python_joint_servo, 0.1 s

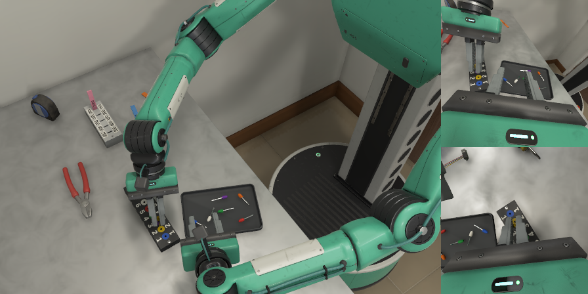R joints 50 21 -51 73 -120 70 -25, 729 -85 863, 24 42 -87, 87 -49 0, 7. L joints 57 9 -47 42 108 -96 84, 669 12 925, -45 -79 -40, -87 50 0, 40. Torso joints 690. Camera 937 394 1809, -38 -46 -80, -77 64 0
right.servo_j([0.876, 0.372, -0.892, 1.282, -2.090, 1.219, -0.442])
right.gripper.move(0.007)
left.servo_j([0.998, 0.163, -0.822, 0.739, 1.887, -1.678, 1.463])
left.gripper.move(0.040)
torso.move(0.690)

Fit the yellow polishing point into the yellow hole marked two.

right.servo_j([0.884, 0.356, -0.902, 1.262, -2.096, 1.225, -0.437])
right.gripper.move(0.000)
